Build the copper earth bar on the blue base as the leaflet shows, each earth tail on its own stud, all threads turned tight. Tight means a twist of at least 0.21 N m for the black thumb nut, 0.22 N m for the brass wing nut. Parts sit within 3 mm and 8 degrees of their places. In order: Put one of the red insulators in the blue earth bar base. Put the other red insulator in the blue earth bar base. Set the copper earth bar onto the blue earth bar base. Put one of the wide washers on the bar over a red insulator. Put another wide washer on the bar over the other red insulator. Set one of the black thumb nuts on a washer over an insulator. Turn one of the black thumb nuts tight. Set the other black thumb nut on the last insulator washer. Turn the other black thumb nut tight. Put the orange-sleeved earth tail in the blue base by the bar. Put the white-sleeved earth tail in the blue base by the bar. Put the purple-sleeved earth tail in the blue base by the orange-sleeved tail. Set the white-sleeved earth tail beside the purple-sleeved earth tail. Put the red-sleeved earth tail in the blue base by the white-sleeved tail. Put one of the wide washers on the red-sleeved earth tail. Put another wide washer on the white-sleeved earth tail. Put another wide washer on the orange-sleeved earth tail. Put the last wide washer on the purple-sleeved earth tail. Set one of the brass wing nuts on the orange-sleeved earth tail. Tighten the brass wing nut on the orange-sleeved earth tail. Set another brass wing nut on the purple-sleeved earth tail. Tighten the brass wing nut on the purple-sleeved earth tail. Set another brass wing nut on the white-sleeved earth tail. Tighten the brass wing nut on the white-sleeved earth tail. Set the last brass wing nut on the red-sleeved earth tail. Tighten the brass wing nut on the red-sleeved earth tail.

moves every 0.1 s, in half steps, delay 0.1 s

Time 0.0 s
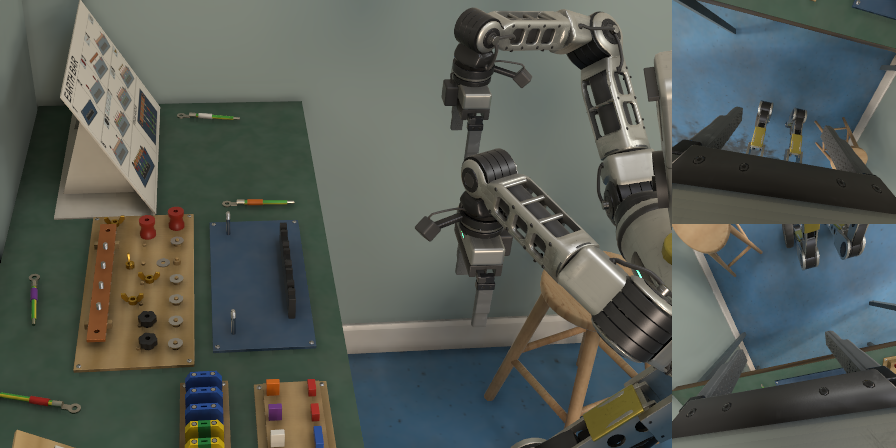C535 R564727634500600500509500400110e622692671 L558738544500600500491500600110e597695484

hold
R500496500 L500496500
R500484500e500484500 L500484500e500484500
R500470500e500468500 L500470500e500468500
R500458500e500458500 L500458500e500458500
R500448500e501454497 L500450500e501456502
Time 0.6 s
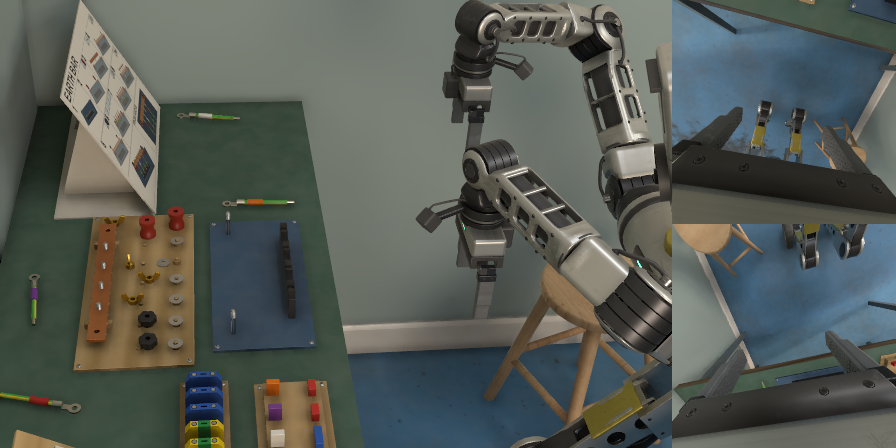C535 R564722634500600500509500400110e622688671 L558733544500600500491500600110e597691484

R500448500e501454497 L500448500e501456502
R500456500e500458500 L500456500e500458500
R500458500e500458500 L500458500e500458500
R500460500e500458500 L500460500e500458500
R500458500e500458500 L500458500e500458500
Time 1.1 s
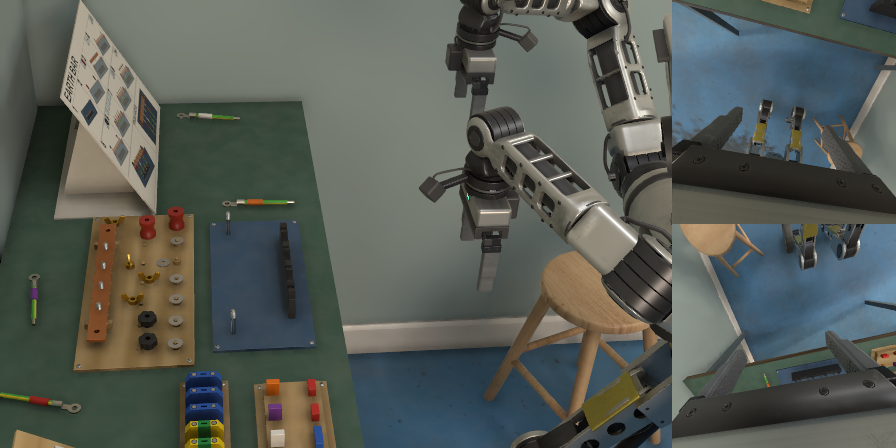C535 R563709634500600500509500400110e622676670 L558721544500600500491500600110e597680484

R500460500e500460500 L500460500e500458500
R500460500e500460500 L500460500e500460500
R500462500e500460500 L500460500e500460500
R500468500e499462503 L500468500e499462498
R500480500e500472504 L500480500e498470496
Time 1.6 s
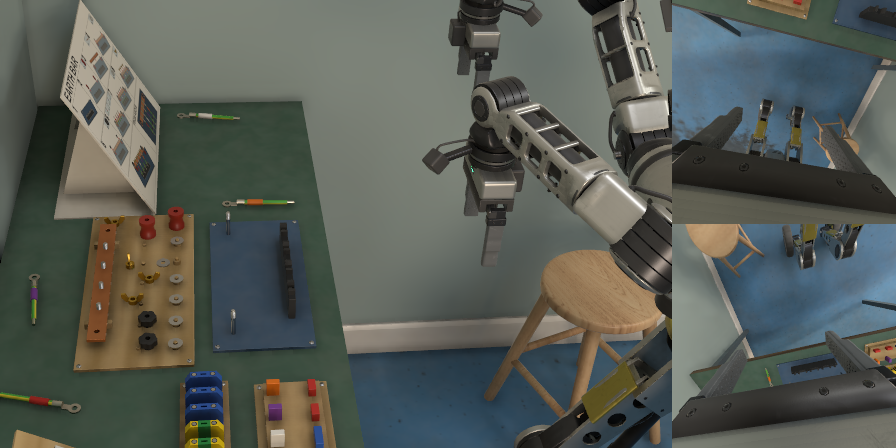C535 R563698634500600500509500400110e622665670 L558710544500600500491500600110e597668484

R500494500 L500494500
hold
hold
hold
hold
B500500497
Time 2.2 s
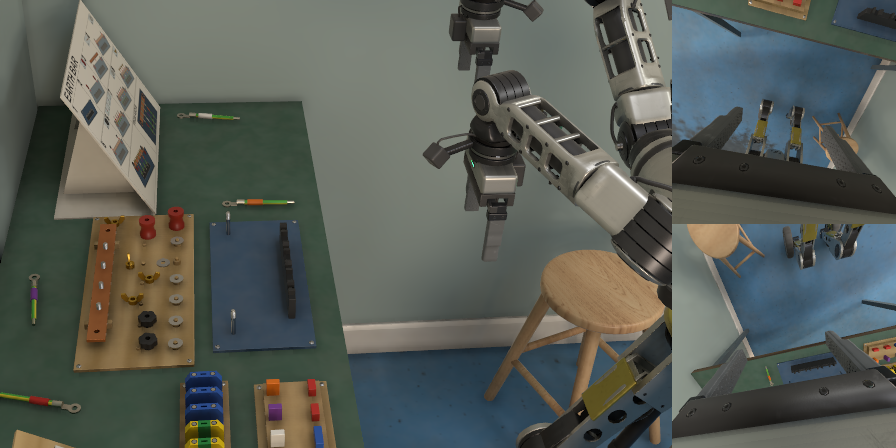C535 R564697634500600500509500400110e622662671 L558708544500600500491500600110e597665484

B501500486
B502500470
R501500502 L499500503 B502500453
R502500504 B503500441
B503500434
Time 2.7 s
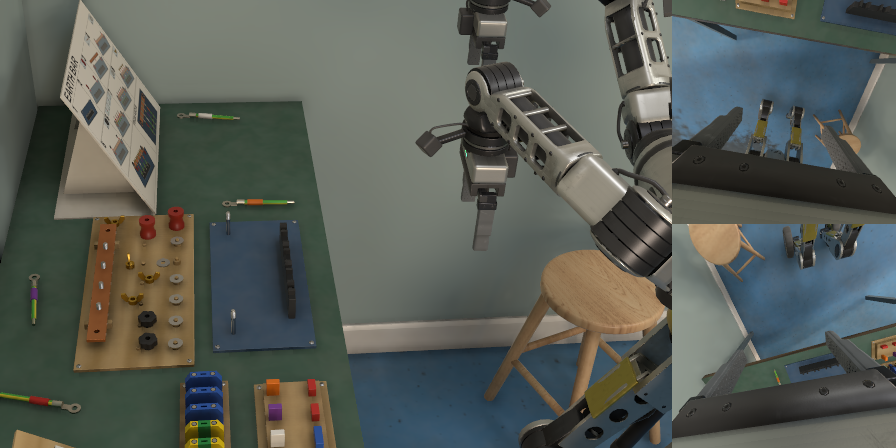C535 R571697643500600500498500400110e635662674 L556708554500600500501500600110e586665492

B503500432
B503500434
B503500441
B503499452
B502499466
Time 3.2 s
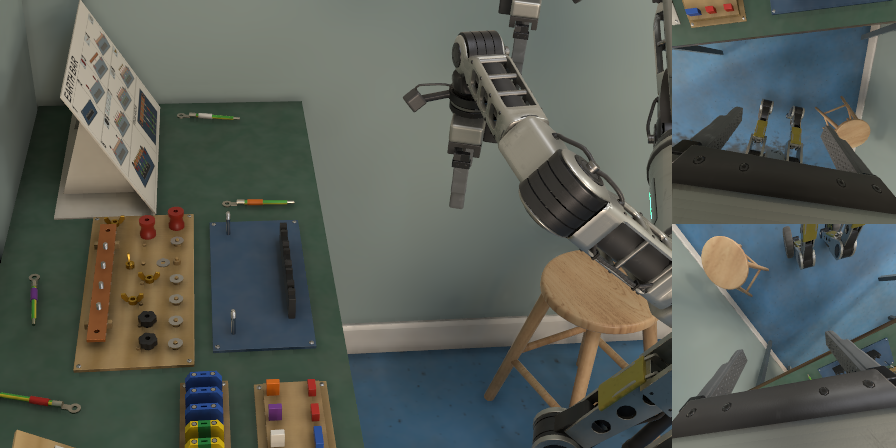C535 R589697660500600500477500403110e656662676 L554708577500600500523500597110e572665508

B501500483
R499500498 B503500496
R498498496 L498500496 B512500500
R496500500 L497500499 B524500499
B535500496
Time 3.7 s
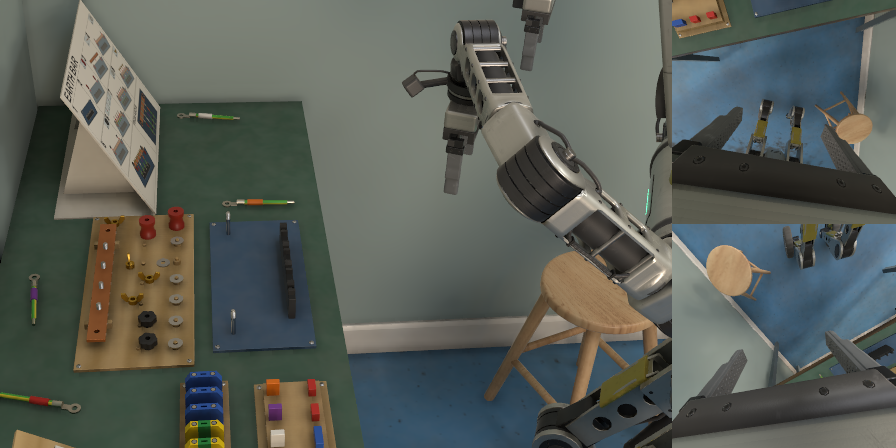C535 R593696665500600500470500404110e661662677 L554708583500600500530500596110e566665514

B545500495
B553500494
B559500494
B563500493
B566499493
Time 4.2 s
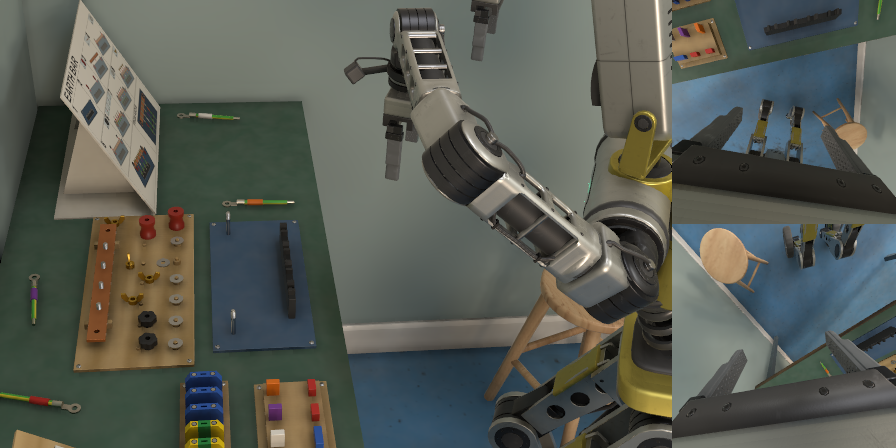C535 R567697675500600500468500405110e633662686 L527708594500600500531500595110e535665525

B567499493
B565500493
B561500493
B556500494
B549499495
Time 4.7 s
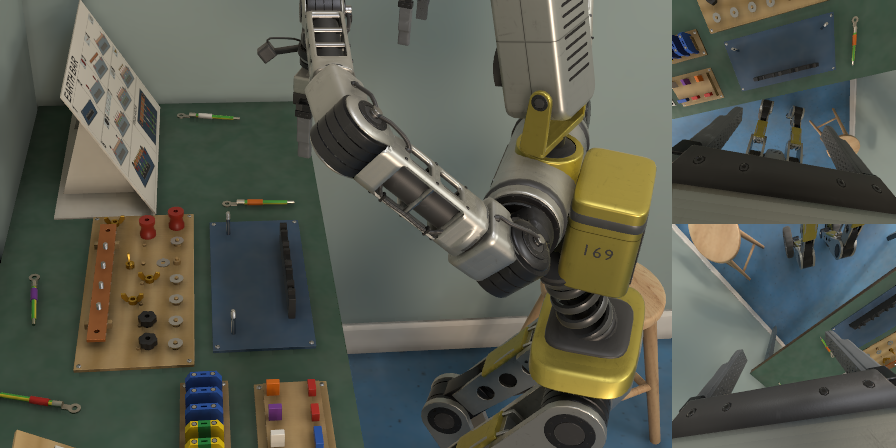C535 R537697687500600500466500406110e604662697 L494708608500600500534500594110e501665539

R502500499 B540500496
B530500497
B520500498
hold
B501500504
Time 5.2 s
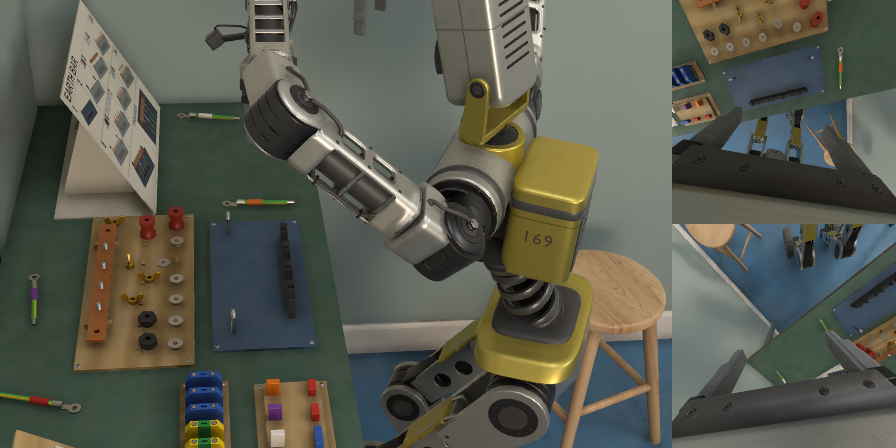C535 R522697694500600500465500406110e592662702 L478708615500600500535500594110e487665545

B499500513
B500500524
L497502499 B500500534
R497500499 B501500544
B501500552
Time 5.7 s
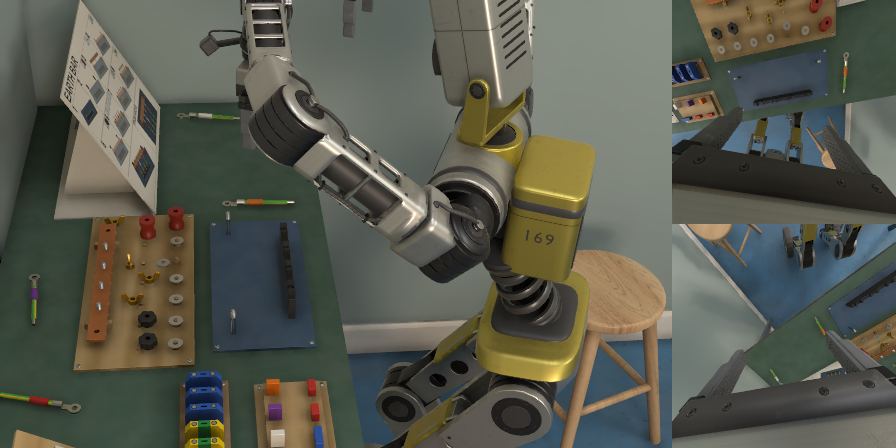C535 R516697691500600500471500404110e584662703 L477708609500600500529500596110e490665539

L499500498 B500500560
B500500566
B500500572
R499500498 B500500576
B500500579
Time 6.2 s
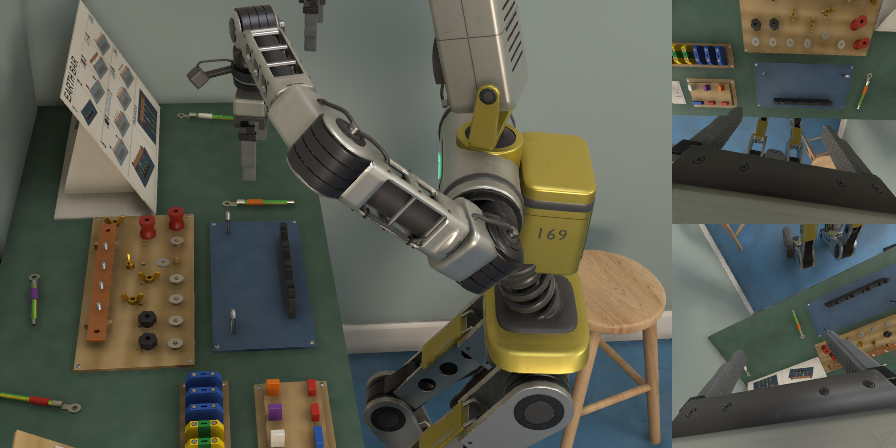C535 R492697671500600500496500400110e552661700 L476708583500600500503500600110e509665516

B500500580
B500500581
B500500579
B500500576
B500500572
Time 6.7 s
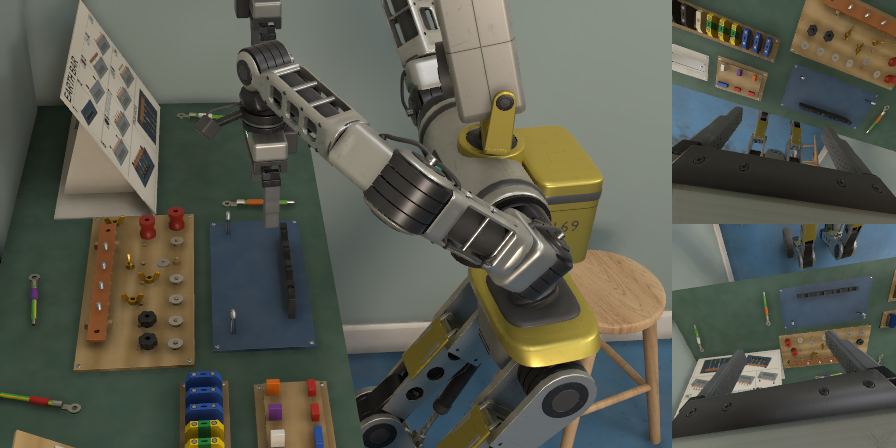C535 R472697643500600500526500403110e521661688 L483708553500600500474500596110e534665500

B500500567
B500500561
L500500500 B500500553
B500500544
R499500503 B500500535
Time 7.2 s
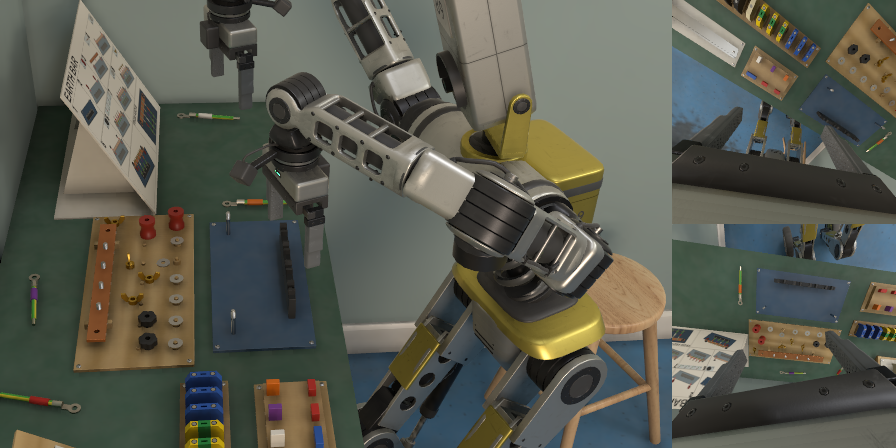C535 R463697617500600500548500412110e501661674 L494708533500600500452500588110e554665493

B500500526
L498500501 B500500515
R501500502 L499500503
L499500503
hold
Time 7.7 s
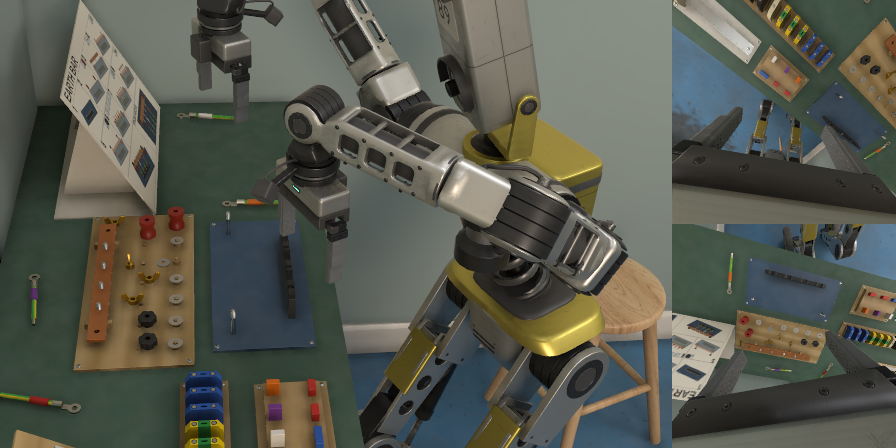C535 R462697610500600500553500415110e497662670 L498708528500600500447500585110e559665492

hold
hold
hold
R498500505498504501500
R496498509498508501500
R494498514496514502500
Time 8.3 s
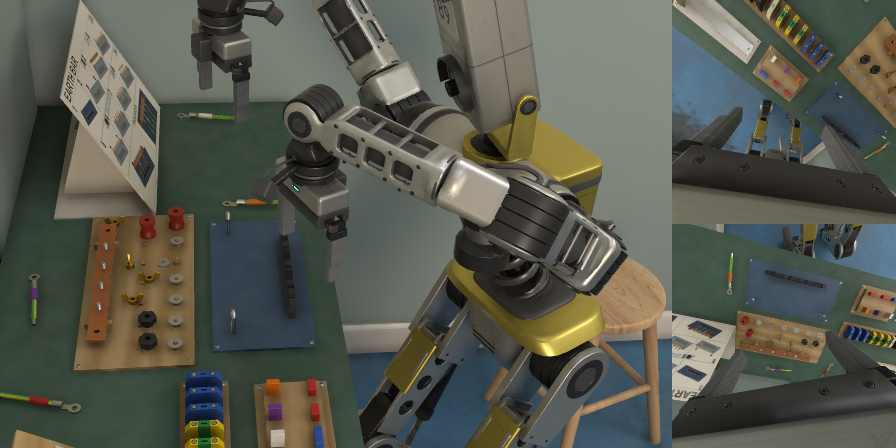C535 R461697611500600499551500414110e497662671 L498708528500600500447500585110e559665492

R493500520494518501500e512506518
R492500527492524502500
R492500532491528500500
R489502535489532501500e517518532
R489504538488536499500e521518534
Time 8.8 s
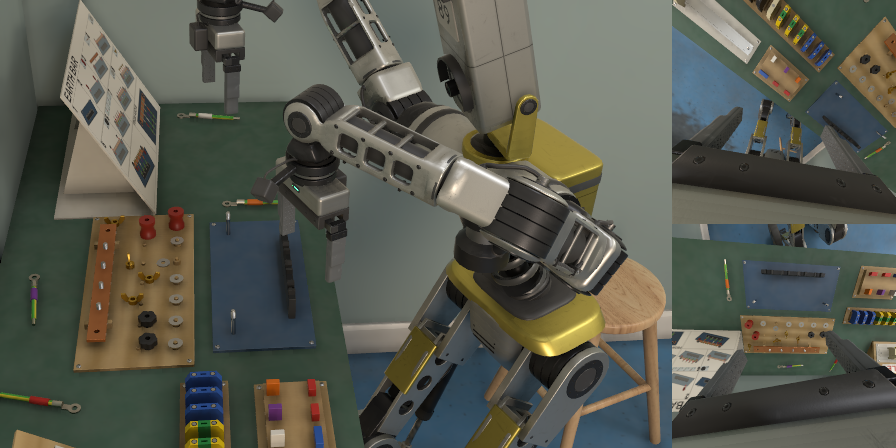C535 R459697618498600493533494406110e501666678 L498708528500600500447500585110e559665492

R489504540486540499500e520524537
R489508538483544498500e518532538
R489514538481544494500e516538539
R489518535480544493500e514544538
R490522532479546491500e513548536
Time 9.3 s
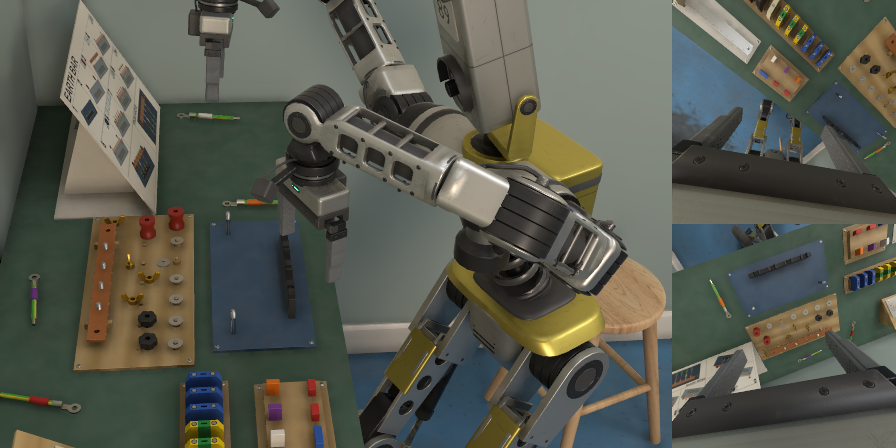C535 R456699628495598479494478403110e506675688 L498708528500600500447500585110e559665492

R489526526477546487500e509552534
R489530517476544485500
R489532508477544483500
R490534498478542480500e493560520
R491534487477538478500e484562513
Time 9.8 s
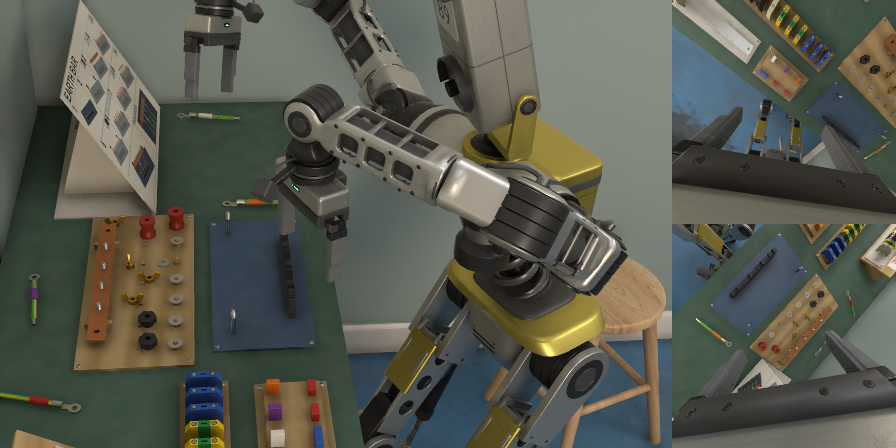C535 R454706633495592462455464418110e507687695 L498708528500600500447500585110e559665492

R491534475478536476500e481560508
R494532467480532475500e475556500
R495530457484528474500e469552494
R500534450489526472500e461548487
R505542445497522470500e455542479
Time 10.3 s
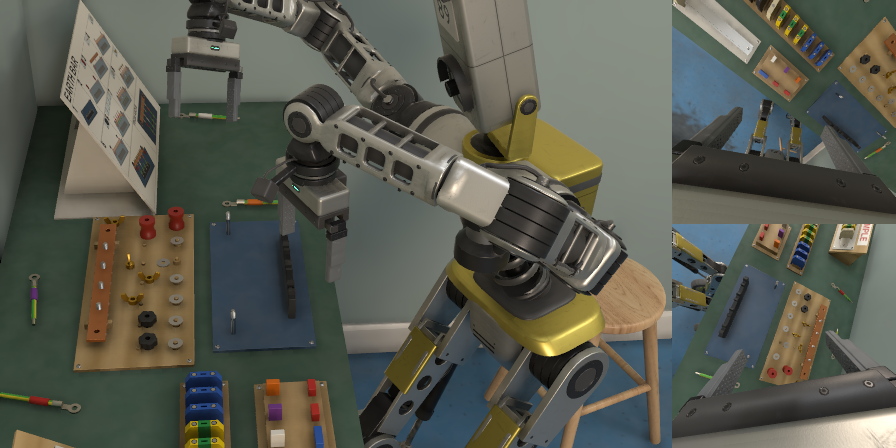C535 R452715626500584445425464445110e501702696 L498708528500600500447500585110e559665492

R513546443506518469500e453536471
R517548443513516470500e453528466
R518544445518516474500e453516464 Le500494500
R521538446521514480500e455504463 Le501498502
R522532447523514483500e455498458 Le501504502
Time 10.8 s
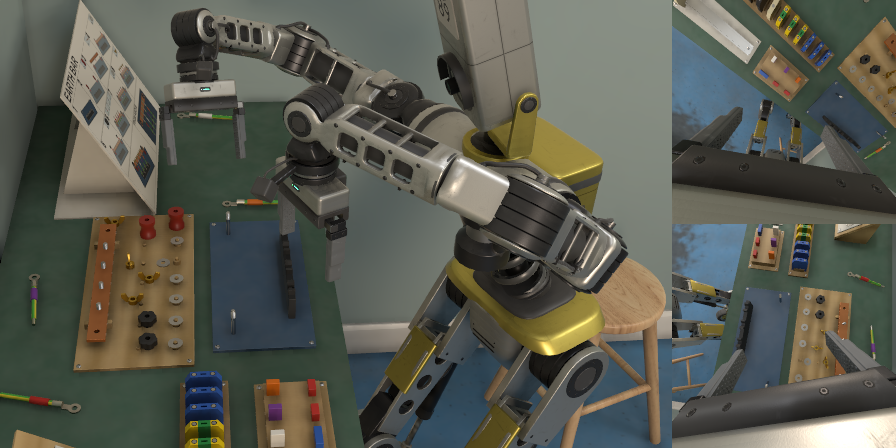C535 R455727611513586450410490458110e489711689 L498708528500600500447500585110e559664492

R522528452526514489500e459490458 Le500504500
R520524462526514493500e464486458
R517520468528514497500e469478462 Le502500499
R515518474527516499500e473472462
R511514478525516505500e478472467
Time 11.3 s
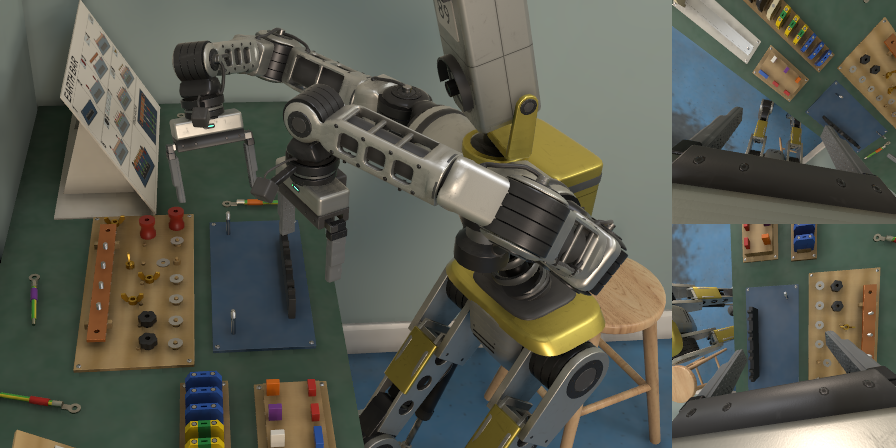C535 R461734598516595472404508472110e476707676 L498708528500600500447500585110e559665492

R508512485523514506500e481474469
R506508490522514507500e486472474
R503506494521514509500e489470476
R503504496516514509500
R502504499514512509500e496474484
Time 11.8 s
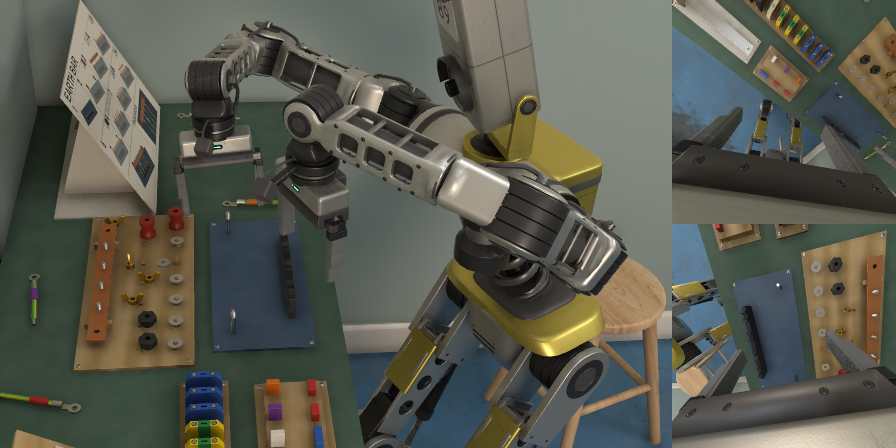C535 R462737595507599490401506487110e473699668 L498708528500600500447500585110e559665492

R500504500513510507500
R498500501511508508500
R498500501507506505500e500486491
R500500500504504503500
hold
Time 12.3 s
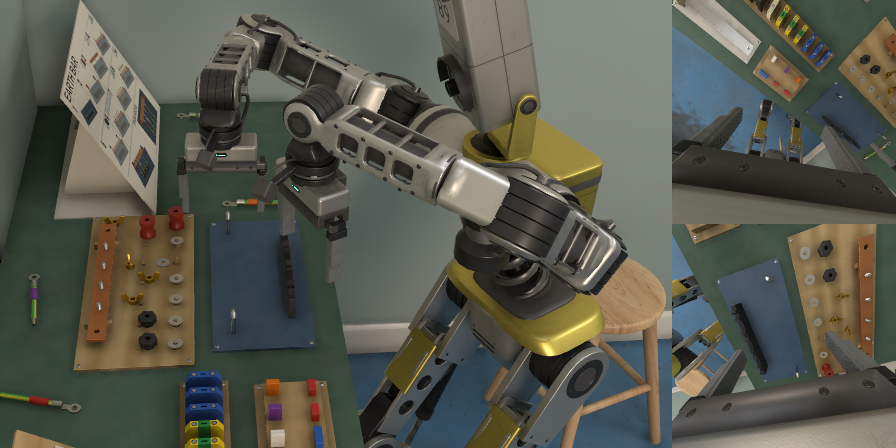C535 R462737595501600499400500496110e472695666 L498708528500600500447500585110e559665492

hold
hold
R486510528501500502460
R469520557501500502460
R455528581500500500460
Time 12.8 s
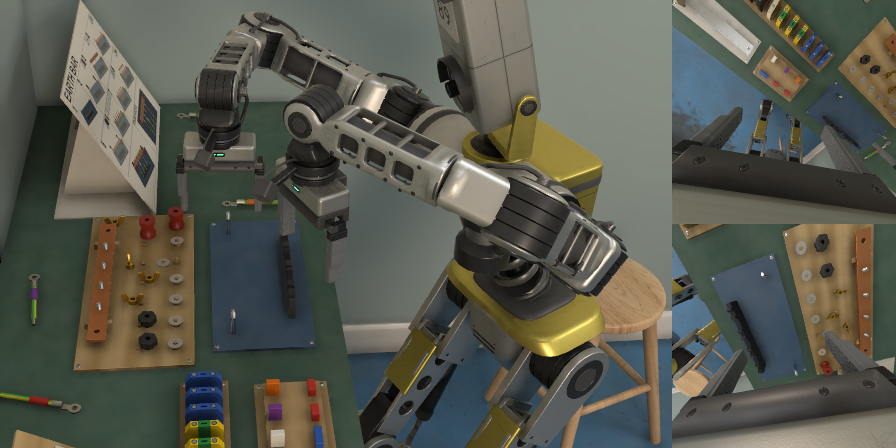C535 R460739599500600500400500496093e473696667 L498708528500600500447500585110e559665492

R449534591500500500464
R445540597
R445544600
R444550598
R446556595
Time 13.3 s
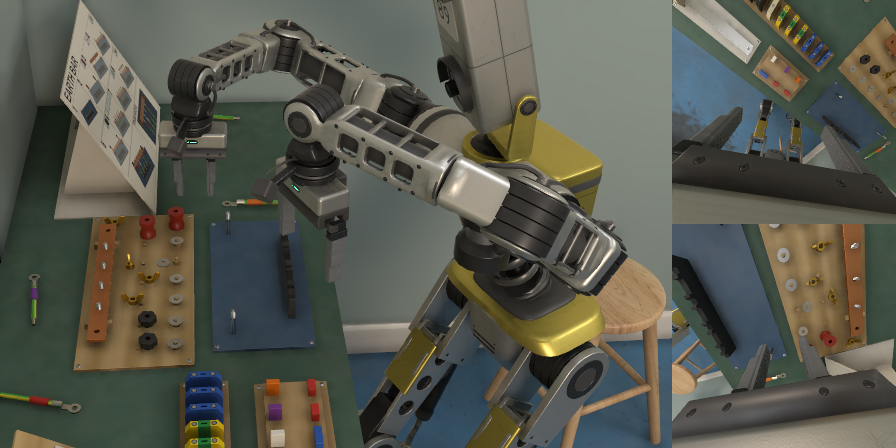C535 R445750627500600500400500496042e485707685 L498708528500600500447500585110e559665492

R451562590
R455568581
R468568558
R481562533
R491544514
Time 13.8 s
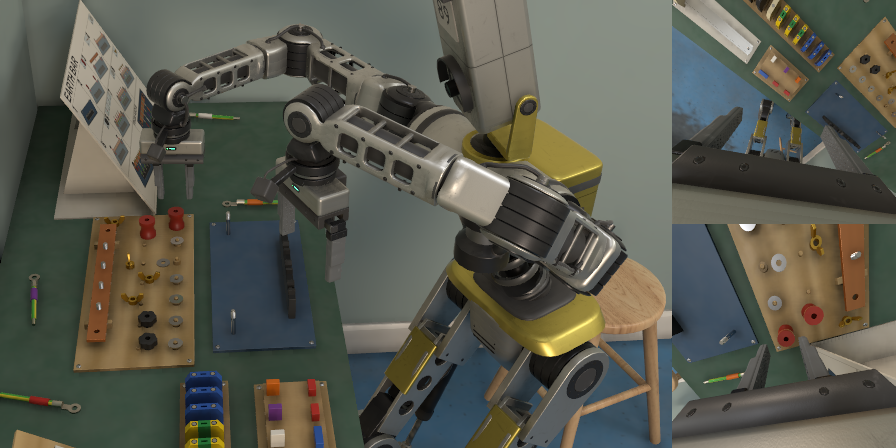C535 R435768645500600500400500496042e491712690 L498708528500600500447500585110e559665492

R497528504
R500512500
hold
hold
hold
R502526499
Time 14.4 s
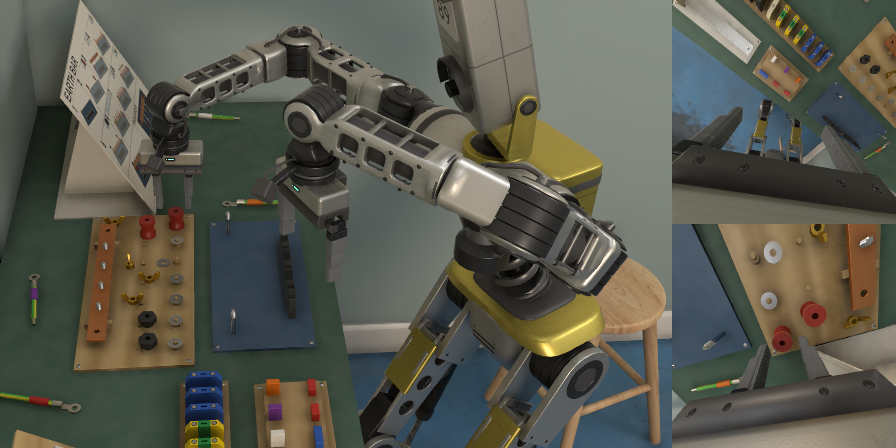C535 R434772645500600500400500496042e491712690 L498708528500600500447500585110e559665492

R504548498
R504542498
R502520499
R500508500
R500502500
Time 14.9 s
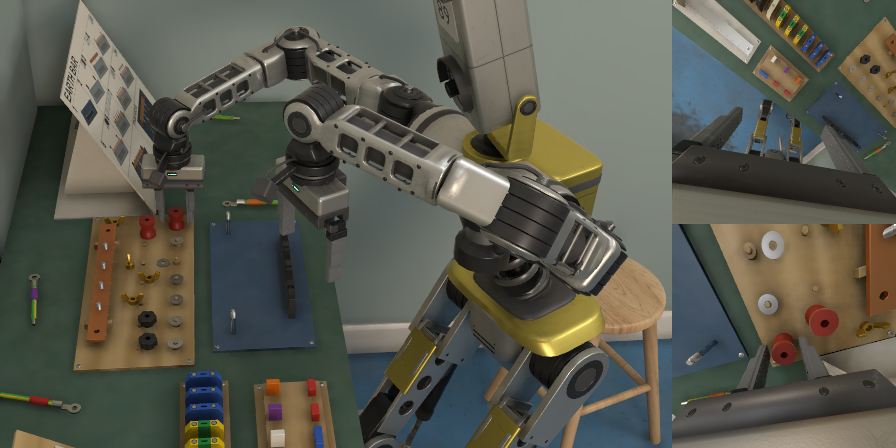C535 R435779645500600500400500496042e490713690 L498708528500600500447500585110e559665492

hold
R500498500500500500483
hold
hold
R500500500
R500500500500500500494
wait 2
R500486500
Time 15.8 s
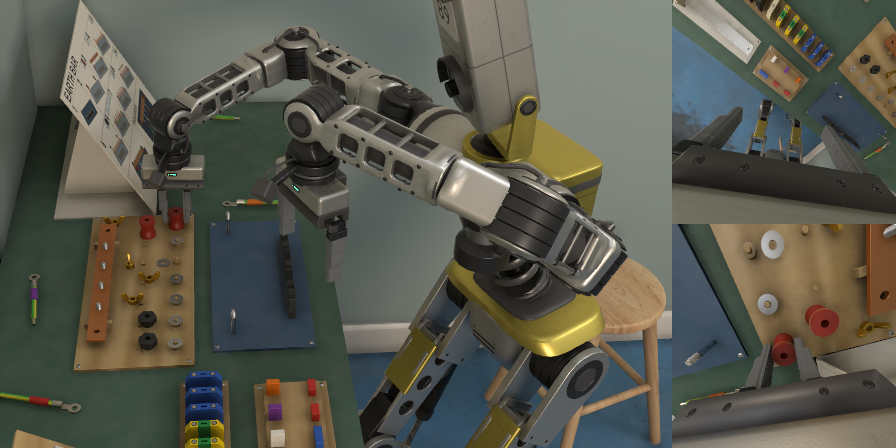C535 R435779645500600500400500496029e490713690 L498708528500600500447500585110e559665492

R504470500
R524456494
R549452490
R576448484
R596448480
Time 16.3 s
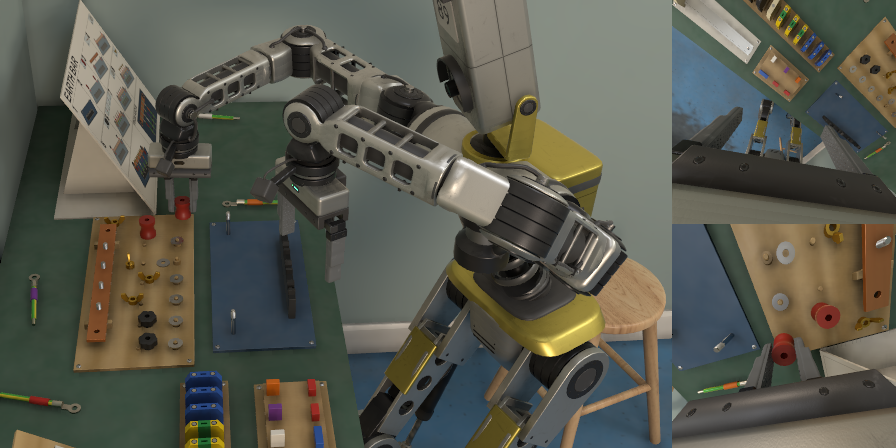C535 R442770644499600500400499496029e496713694 L498708528500600500447500585110e559665492

R592464480e539516522 Le500498500
R571484485e528518514
R538504491
R514516497
R502512499
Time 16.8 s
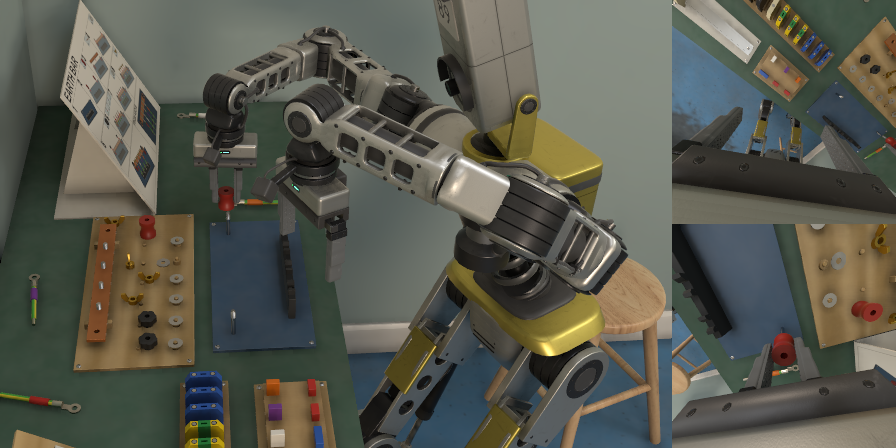C535 R460764640499600500400499496029e502716698 L498708528500600500447500585110e559664492

hold
hold
R500502500
R499504503
R499508503497500499500
R500510500
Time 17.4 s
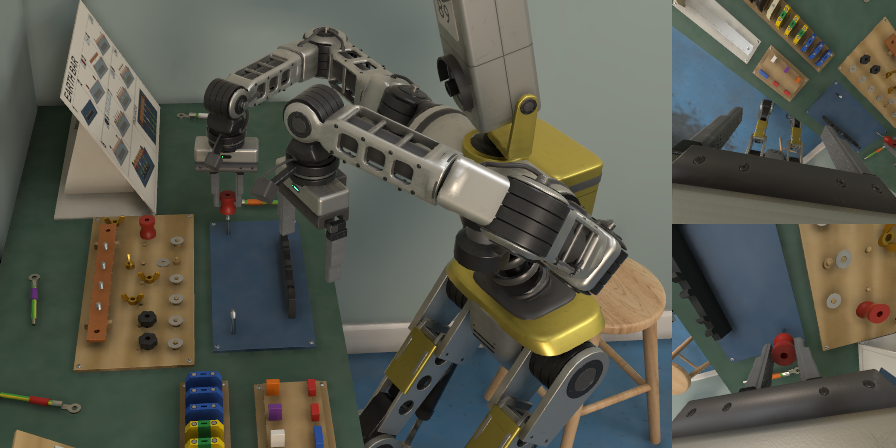C535 R460766640500600500400500496029e503716698 L498708528500600500447500585110e559664492

R500512500
R500510500
R500510500
R500512500
R500512500
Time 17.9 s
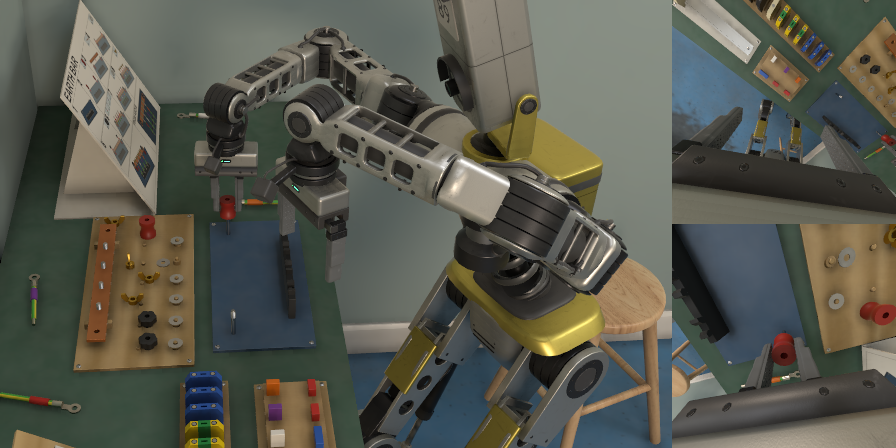C535 R460769640500600499400500496029e503716698 L498708528500600500447500585110e559664492

R500512500
R500510500
R500510500
R500510500
R500512500
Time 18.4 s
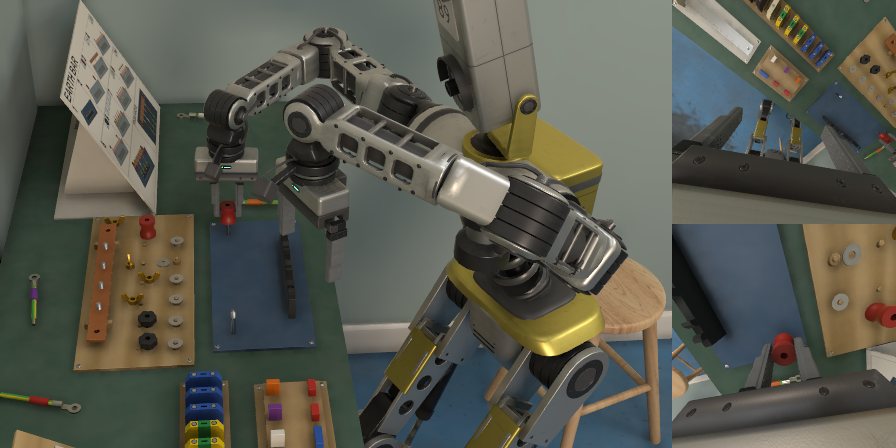C535 R460772640500600499400500496029e503716698 L498708528500600500447500585110e559664492

R500512500
R500512500
R500512500
R500510500
R500510500
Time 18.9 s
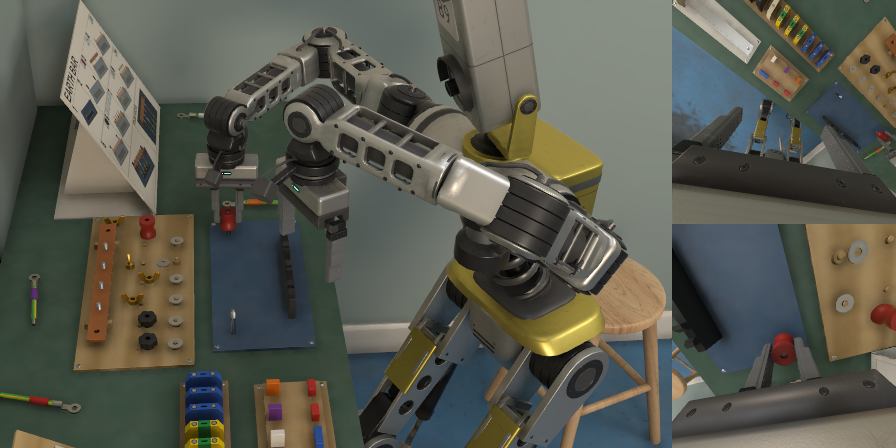C535 R460775640500600499400500496029e503716698 L498708528500600500447500585110e559664492

R500512500
R500512500
R500510500
R500510500
R500512500
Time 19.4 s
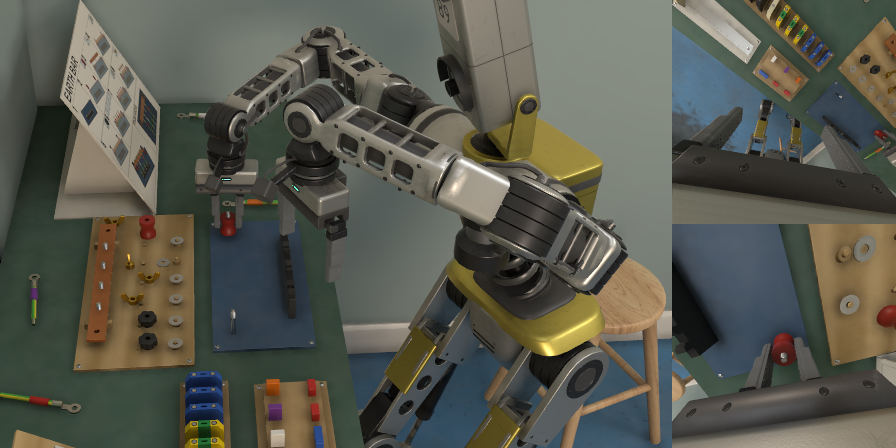C535 R460778640500600499400500496029e503715698 L498708528500600500447500585110e559664492

R500508500
hold
hold
R500502500500500500513
hold
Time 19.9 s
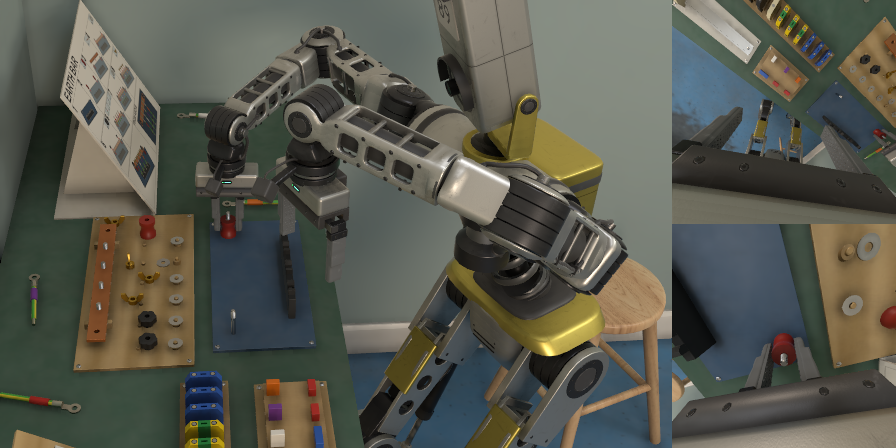C535 R460779640500600499400500496030e503715698 L498708528500600500447500585110e559664492

R500502500
hold
hold
hold
R500474500
R498446501
